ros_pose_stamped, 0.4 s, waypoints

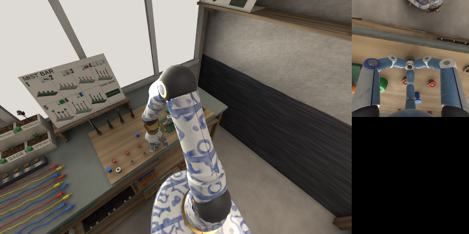R 445 98 787, 0 1 -100, 2 100 1, 18, tips 0 -18 132, 14 8 132, -14 8 132. Base. Camera 14 125 1515, 62 -22 -75, -34 -94 0
pose: {position: {x: 0.4447, y: 0.0983, z: 0.7866}, orientation: {x: 0.012, y: 1.000, z: 0.003, w: 0.000}}
gripper: {position: 0.0183}
thumb: {thumb_x: 0.0000, thumb_y: -0.0183, thumb_z: 0.1320}
index: {index_x: 0.0143, index_y: 0.0082, index_z: 0.1318}
middle: {middle_x: -0.0143, middle_y: 0.0084, middle_z: 0.1319}
base: {forward: 0.0000, left: 0.0000, turn_left: 0.000}

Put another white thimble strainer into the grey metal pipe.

pose: {position: {x: 0.4568, y: 0.0727, z: 0.8266}, orientation: {x: 0.012, y: 1.000, z: 0.004, w: 0.001}}
gripper: {position: 0.0147}
thumb: {thumb_x: 0.0000, thumb_y: -0.0163, thumb_z: 0.1310}
index: {index_x: 0.0129, index_y: 0.0069, index_z: 0.1310}
middle: {middle_x: -0.0137, middle_y: 0.0079, middle_z: 0.1315}
